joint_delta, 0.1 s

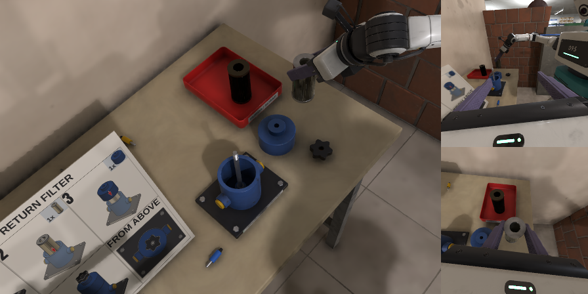R joints 112 70 -107 107 -115 67 57, 583 -407 1002, 62 -16 -76, -25 -97 0, 53. L joints 48 52 -20 91 -44 88 -51, 445 181 1128, -7 -98 -20, -99 5 11, 128. Torso joints 325. Camera 305 171 1695, 38 -38 -84, -81 -57 -12

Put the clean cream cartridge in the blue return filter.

R533465503518533520500490 L498500500500500500499500 T501
